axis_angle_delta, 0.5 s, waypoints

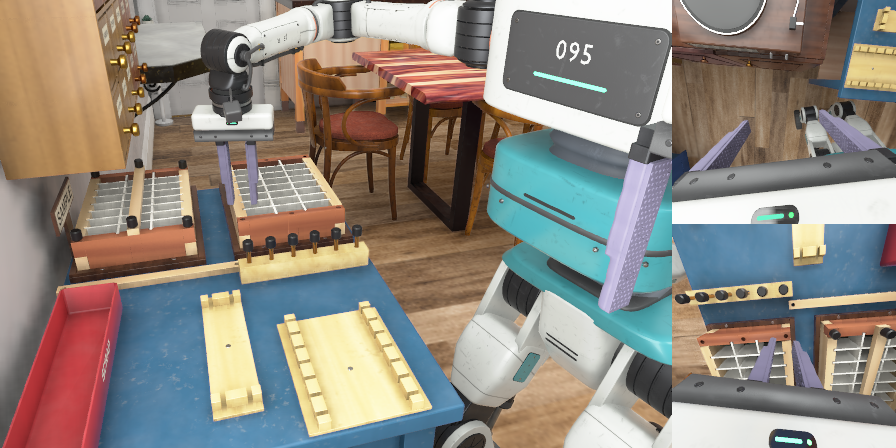R 399 -441 857, -5 -9 -99, 90 -45 0, 30. L 330 290 1029, 0 0 -100, 0 -100 0, 128. Base. Camera 676 406 1263, -43 -77 -47, -87 49 0

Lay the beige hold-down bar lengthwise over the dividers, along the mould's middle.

right position: 5.6 0.8 0.0; rotation: -0.08 0.01 1.00 42.7
left position: 0.0 0.0 0.0
base: 0.0 0.0 0.0
